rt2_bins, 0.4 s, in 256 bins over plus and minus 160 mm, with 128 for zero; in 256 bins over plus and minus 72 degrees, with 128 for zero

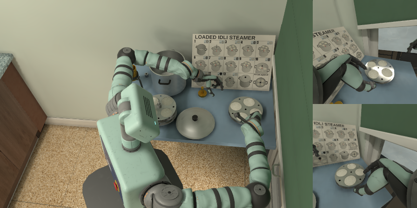R 584 52 152, -8 61 -79, 99 15 2, 28, tips 13 11 105, 13 67 105, 5 37 62. L 543 251 158, 13 -60 -79, -98 -19 -2, 28, tips 13 -12 104, 13 -68 105, 6 -37 62. Base. Camera -17 -639 1412, 16 60 -78, 91 -40 -12

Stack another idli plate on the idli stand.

0 168 136 78 128 128 114 167 128 128 128 128 128 128 128 128 128 180 137 87 128 128 115 166 128 128 128 128 128 128 128 128 128 128 128 128
